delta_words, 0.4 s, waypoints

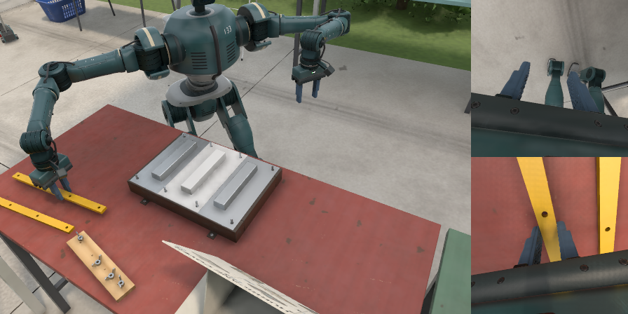R -589 805 770, 0 100 0, -43 0 -90, 24. L 223 698 1103, 0 100 -1, -90 0 -43, 57. Base. Camera 842, -3 66 75, 100 5 0

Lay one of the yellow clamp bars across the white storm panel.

R right 27 up 82 away 6 tipaway 0 close 23 L right 0 B500500500
